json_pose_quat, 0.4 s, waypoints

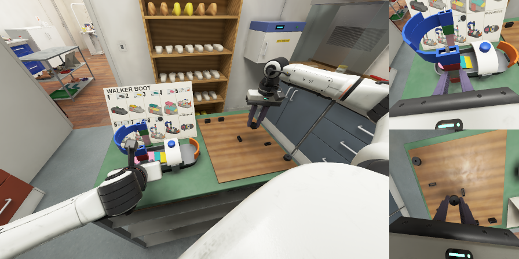R 377 -560 125, 2 -2 -100, 67 74 0, 30. L 477 -58 94, 67 -25 -70, -34 -94 0, 27. Base. Head -35 42. Camera 139 -48 525, 61 -42 -67, -57 -82 0
{"right": {"position": [0.377, -0.560, 0.125], "rotation": [0.011, 0.361, 0.933, -0.005], "gripper": 0.030}, "left": {"position": [0.477, -0.058, 0.094], "rotation": [0.068, 0.907, -0.160, 0.383], "gripper": 0.027}, "base": [0.000, 0.000, 0.000], "head": [-0.606, 0.730]}

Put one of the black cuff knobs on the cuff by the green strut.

{"right": {"position": [0.409, -0.500, 0.262], "rotation": [0.075, 0.317, 0.945, -0.024], "gripper": 0.020}, "left": {"gripper": 0.000}, "head": [-0.603, 0.730]}
